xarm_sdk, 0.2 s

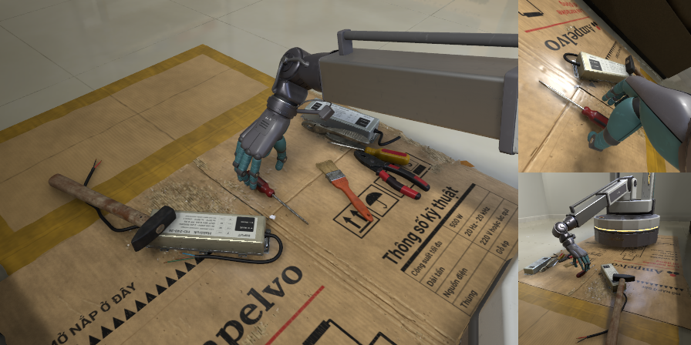R 758 -33 55, 0 0 -100, 6 100 0, 66, tips 15 5 122, 21 86 123, 4 86 123, -12 90 119, -28 86 105. Camera 325 434 655, 51 -53 -68, -72 -69 0
arm.set_servo_cartesian([758.4, -32.9, 54.9, 179.9, -0.3, 176.5])
arm.set_gripper_position(602)
arm.move_thumb(15.4, 5.1, 121.8)
arm.move_index(21.0, 85.9, 122.9)
arm.move_middle(4.1, 86.1, 122.7)
arm.move_ring(-12.4, 89.7, 119.3)
arm.move_little(-27.5, 86.4, 105.0)

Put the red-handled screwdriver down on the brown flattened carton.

arm.set_servo_cartesian([759.1, -33.6, 38.9, 180.0, -0.1, 176.1])
arm.set_gripper_position(546)
arm.move_thumb(15.4, 9.1, 121.8)
arm.move_index(21.0, 84.2, 122.8)
arm.move_middle(4.1, 87.1, 122.7)
arm.move_ring(-12.4, 85.7, 119.2)
arm.move_little(-27.5, 85.4, 106.0)
